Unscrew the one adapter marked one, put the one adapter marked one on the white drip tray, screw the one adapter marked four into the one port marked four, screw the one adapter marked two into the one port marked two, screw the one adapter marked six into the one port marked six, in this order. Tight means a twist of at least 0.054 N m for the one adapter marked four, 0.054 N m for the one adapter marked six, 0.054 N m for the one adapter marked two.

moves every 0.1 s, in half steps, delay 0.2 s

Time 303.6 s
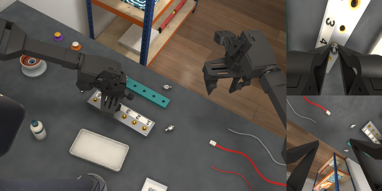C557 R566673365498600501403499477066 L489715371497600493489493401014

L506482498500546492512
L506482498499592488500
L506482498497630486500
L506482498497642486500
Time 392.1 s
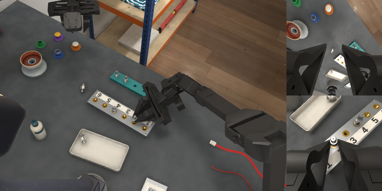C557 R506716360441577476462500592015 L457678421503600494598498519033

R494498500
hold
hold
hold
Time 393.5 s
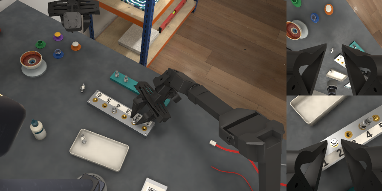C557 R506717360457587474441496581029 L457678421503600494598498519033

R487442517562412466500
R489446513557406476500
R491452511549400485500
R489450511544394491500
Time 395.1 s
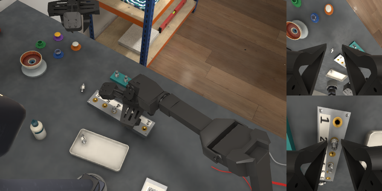C557 R505715361501600505480505402029 L457677421503600494598498519033

R494460508506392500500
R495464510506392500500
R493468510504392500500
R493472510504392500500
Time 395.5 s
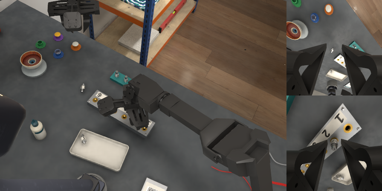C557 R505715361501600505540504409029 L457677421503600494598498519033

R493478508502398498500
R494484506502418498500
R496488506502442500500
R496490504502468500500
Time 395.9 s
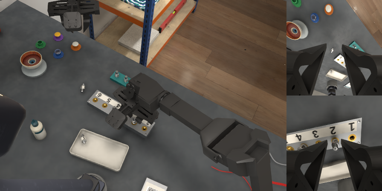C557 R505714361501600505581502441029 L457677421503600494598498519033

hold
hold
R496490504502498502500
hold
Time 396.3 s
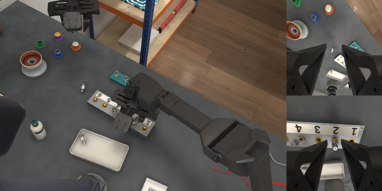C557 R505714361501600505593501464029 L457677421503600494598498519033

hold
R494476502504498504494
R494464500506498506500
R494464500508498506500
R494466498
hold
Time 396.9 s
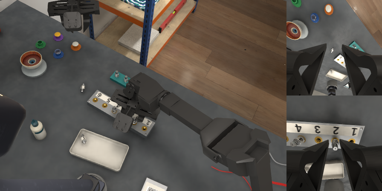C557 R505714361501600505593501464023 L457677421503600494598498519033

hold
hold
hold
R492456506508500507488
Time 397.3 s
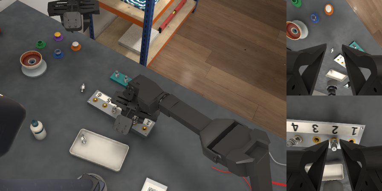C557 R505715360501600505594500465023 L457677421503600494598498519033

hold
hold
hold
hold
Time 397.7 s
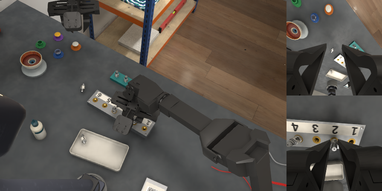C557 R505715360501600505594500465015 L457677421503600494598498519033

hold
R492456504508500507490
hold
R492456504508508507500
R492456504507546510500
R492456504507590514500
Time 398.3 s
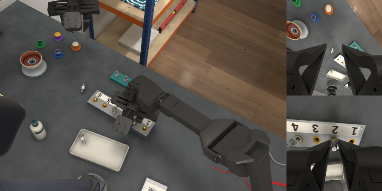C557 R505715360501600505594501465014 L457677421503600494598498519033

R492458504507624516500
R492458504507640518500
R494458504505644518500
R494458506505644518500
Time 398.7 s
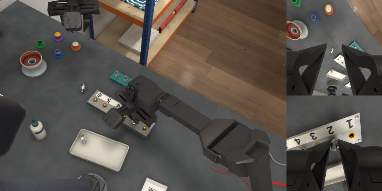C557 R505715360501600505566503425014 L457677421503600494598498519033

R494458506505646518500
R494460506505646516500
R494460504505646516500
R494462504505646516500
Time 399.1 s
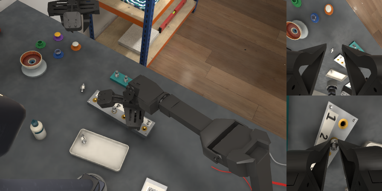C557 R505715360501600505491506401014 L457677421503600494598498519033

R494462504505646516500
R494464504505646518500
R494464502505646518500
R494466502505646518500
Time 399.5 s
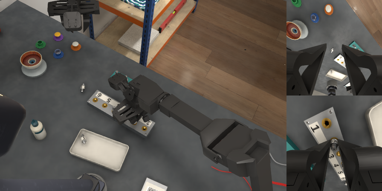C557 R505715361501600506421504438014 L457677421503600494598498519033

R492466502505646518500
R492466502503646516500
R492466502503646516500
R490466503503646516500
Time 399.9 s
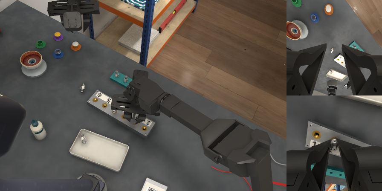C557 R505716361500600506401499516014 L457677421503600494598498519033

R490466503503646516500
R490466503505646516500
R492466504505646516500
R492466504505646516500
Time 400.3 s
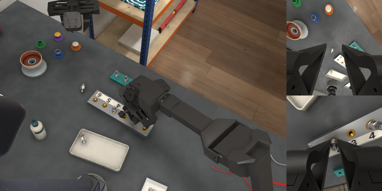C557 R506716361501600506444495583014 L457677421503600494598498519033

R492466504505644518500
R492466504505638516500
R492466504505600514500
hold
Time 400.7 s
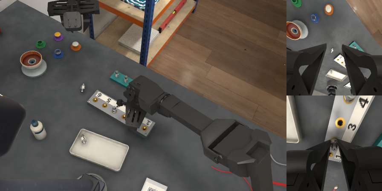C557 R506716360501600506523494597014 L457677421503600494598498519033

R492466506506522508500
hold
hold
R492466506506456504511
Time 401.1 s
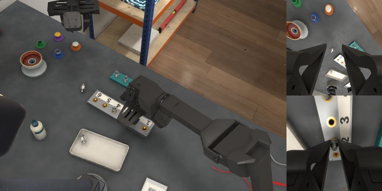C557 R506716360501600506554495584014 L457677421503600494598498519033

R492466506508408500500
R492466506508370498500
R492466506508356496500
R492464506508354496500
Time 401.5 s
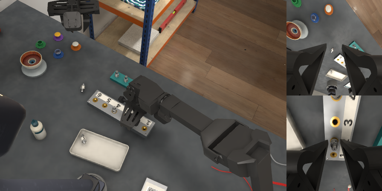C557 R505716360501600506529494596025 L457677421503600494598498519033

R492464506508352496500
R492464506508352496500
R492464506508352496500
R492464506506352496500
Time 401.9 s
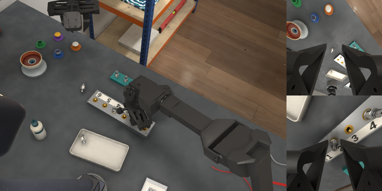C557 R505716360500600506459495591025 L457677421503600494598498519033

R492464506506352496500
R492464506506354496500
R492466506508354496500
R492466506508352496500
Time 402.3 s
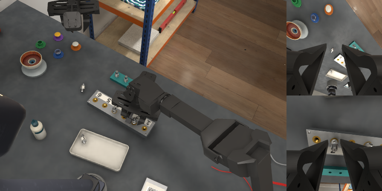C557 R505716360500600506402499521025 L457677421503600494598498519033

R492468506508352496500
R493468508508352496500
R491468509508352496500
R491468509508352496500
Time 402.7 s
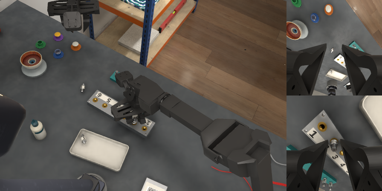C557 R505715360500600506419504442025 L457677421503600494598498519033

R491468509508352496500
R493466508508352496500
R493466508508354496496
R492466506508354496500
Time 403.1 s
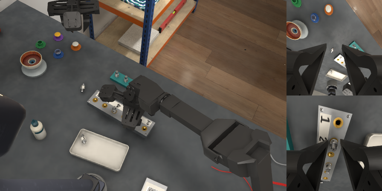C557 R505715360500600506488506401025 L457677421503600494598498519033

R492468506508354496500
R492468506508352496500
R492466506508352496500
R492466506508352496500
